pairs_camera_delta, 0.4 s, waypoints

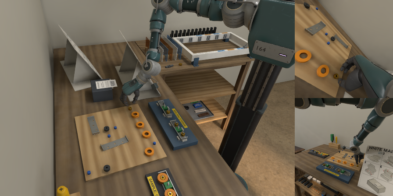R -90 22 1116, -9 70 71, -94 18 -30, 23, tips 15 28 124, 24 66 126, 7 66 126, -10 40 66, -22 39 59. Base. Camera 754, 4 -80 -60

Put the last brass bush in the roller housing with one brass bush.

position x=+0 y=+28 z=+21 rotation rx=+0.1 ry=+0.0 rz=+0.1 grip=+3 thumb thumb_x=+0 thumb_y=-2 thumb_z=+0 index index_x=+0 index_y=+1 index_z=+0 middle middle_x=+0 middle_y=+0 middle_z=+0 ring ring_x=+0 ring_y=+0 ring_z=+0 little little_x=+0 little_y=+0 little_z=-1 | base forward=+0 left=+0 turn_left=+0.0
